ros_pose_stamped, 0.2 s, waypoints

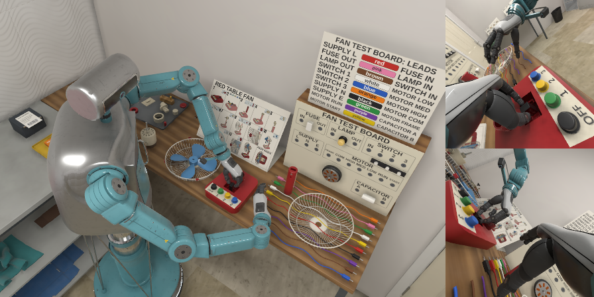R 594 -94 92, 40 59 -70, 2 76 65, 96, tips 15 -12 123, 21 106 124, 4 106 125. L 496 49 49, 0 0 -100, -75 66 0, 9, tips 15 -29 124, 16 -64 125, 6 -43 74. Base. Camera 265 -932 1281, 13 69 -71, 99 -16 2
right_pose: {position: {x: 0.5943, y: -0.0942, z: 0.0923}, orientation: {x: 0.077, y: 0.920, z: 0.335, w: 0.190}}
right_gripper: {position: 0.0960}
right_thumb: {thumb_x: 0.0151, thumb_y: -0.0121, thumb_z: 0.1231}
right_index: {index_x: 0.0212, index_y: 0.1057, index_z: 0.1242}
right_middle: {middle_x: 0.0041, middle_y: 0.1063, middle_z: 0.1253}
left_pose: {position: {x: 0.4958, y: 0.0485, z: 0.0487}, orientation: {x: 0.413, y: -0.911, z: -0.001, w: 0.000}}
left_gripper: {position: 0.0093}
left_thumb: {thumb_x: 0.0150, thumb_y: -0.0294, thumb_z: 0.1240}
left_index: {index_x: 0.0155, index_y: -0.0640, index_z: 0.1251}
left_middle: {middle_x: 0.0063, middle_y: -0.0434, middle_z: 0.0742}
base: {forward: 0.0000, left: 0.0000, turn_left: 0.000}

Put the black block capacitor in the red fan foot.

right_pose: {position: {x: 0.5943, y: -0.0939, z: 0.0924}, orientation: {x: 0.077, y: 0.919, z: 0.336, w: 0.190}}
right_thumb: {thumb_x: 0.0150, thumb_y: -0.0120, thumb_z: 0.1231}
right_index: {index_x: 0.0212, index_y: 0.1056, index_z: 0.1243}
left_pose: {position: {x: 0.4958, y: 0.0486, z: 0.0424}, orientation: {x: 0.413, y: -0.911, z: -0.001, w: 0.000}}
left_gripper: {position: 0.0101}
left_thumb: {thumb_x: 0.0149, thumb_y: -0.0286, thumb_z: 0.1241}
left_index: {index_x: 0.0154, index_y: -0.0651, index_z: 0.1252}
left_middle: {middle_x: 0.0062, middle_y: -0.0434, middle_z: 0.0745}
